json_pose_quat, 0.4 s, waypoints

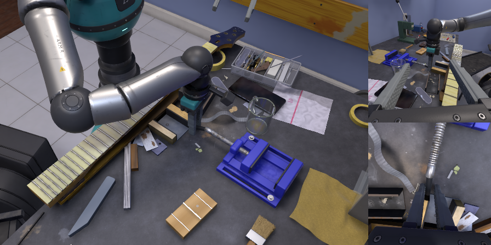R 362 -82 18, 0 1 -100, 7 -100 -1, 17. L 299 173 214, 29 -94 -17, -93 -31 18, 80. Camera 664 -551 719, -37 51 -77, 81 58 0
{"right": {"position": [0.362, -0.082, 0.018], "rotation": [0.004, -0.999, -0.036, -0.001], "gripper": 0.017}, "left": {"position": [0.299, 0.173, 0.214], "rotation": [0.429, 0.653, -0.398, 0.480], "gripper": 0.080}}

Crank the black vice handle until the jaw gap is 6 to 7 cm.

{"right": {"position": [0.361, -0.085, 0.019], "rotation": [0.000, -0.989, -0.150, -0.001], "gripper": 0.016}, "left": {"position": [0.299, 0.173, 0.215]}}
